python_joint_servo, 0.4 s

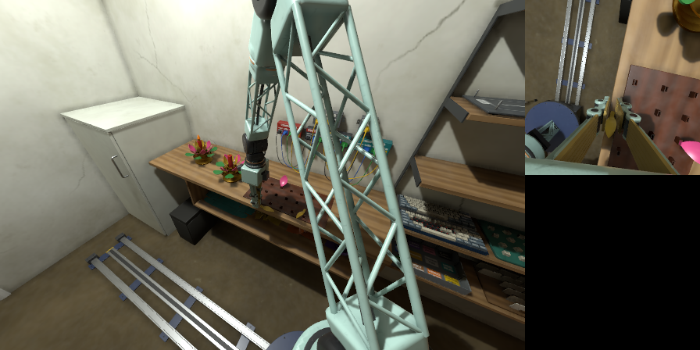R joints 1 34 121 0 25 -46, 675 -7 31, 1 0 -100, 71 -70 1, 16. Torso joints 18. Base. Head -20 37. Camera 62 181 682, 75 -27 -60, -34 -94 0
arm.servo_j([0.009, 0.601, 2.106, -0.005, 0.429, -0.797])
arm.gripper.move(0.016)
torso.move(0.018)
base.move(0.000, 0.000, 0.000)
head.move(-0.344, 0.640)

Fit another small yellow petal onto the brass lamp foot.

arm.servo_j([0.010, 0.611, 2.107, -0.005, 0.417, -0.797])
